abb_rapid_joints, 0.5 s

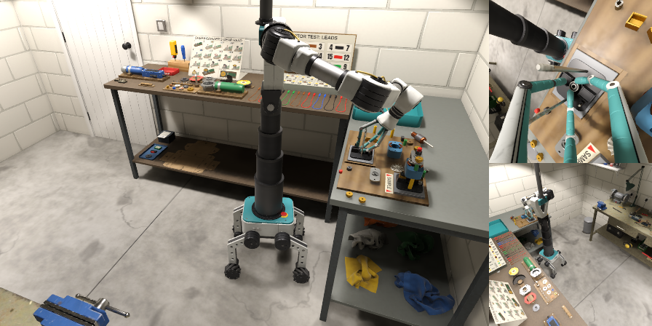R joints 73 39 -94 99 103 -85 74, 423 -123 900, -48 13 -86, 83 -24 -50, 21, tips 0 -16 199, 15 8 200, -15 9 200. Torso joints 477. Base. Camera 22 -1445 1658, -9 83 -54, 100 9 -2
MoveAbsJ [73.0,38.8,-94.2,99.1,103.5,-85.3,73.9], vmax, fine, tool0;
g_MoveTo 21.4;
Set_thumb [0.0,-16.3,199.2];
Set_index [15.2,8.5,199.7];
Set_middle [-15.3,8.7,199.8];
Set_torso [477.3];
Set_base [0.0,0.0,0.0];

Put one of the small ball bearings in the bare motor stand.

MoveAbsJ [72.8,38.5,-94.2,98.3,103.3,-85.2,73.4], vmax, fine, tool0;
g_MoveTo 6.5;
Set_thumb [0.0,-16.5,199.3];
Set_index [10.2,7.5,198.7];
Set_middle [-10.3,7.7,197.8];
Set_base [0.1,-0.1,0.0];
